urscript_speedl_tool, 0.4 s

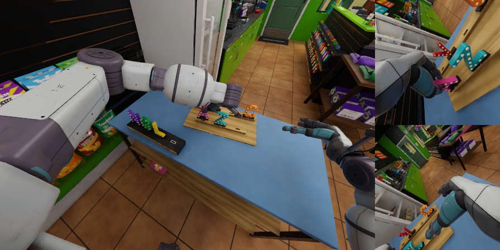R 458 400 343, -49 37 79, 87 20 45, 119, tips 21 -14 152, 30 130 154, 6 130 155. L 104 493 553, -53 82 20, -35 0 -94, 13, tips 22 -38 153, 34 -73 154, 9 -71 155. Base. Head 14 49. Camera 626, 0 76 65, 100 0 0

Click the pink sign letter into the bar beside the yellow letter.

speedl(in_tool([0.000, 0.000, 0.000, 0.00, 0.00, 0.00]), a=5) # right
rq_move(0) # right
set_thumb([0.000, 0.000, 0.000]) # right
set_index([0.000, 0.000, 0.000]) # right
set_middle([0.000, 0.000, 0.000]) # right
speedl(in_tool([-0.099, 0.177, 0.000, 0.08, -0.01, 0.10]), a=5) # left
rq_move(254) # left
set_thumb([0.000, 0.000, 0.000]) # left
set_index([0.000, 0.003, 0.000]) # left
set_middle([0.000, 0.003, -0.002]) # left
set_base([0.000, 0.000, 0.000])
set_head([0.00, 0.00])
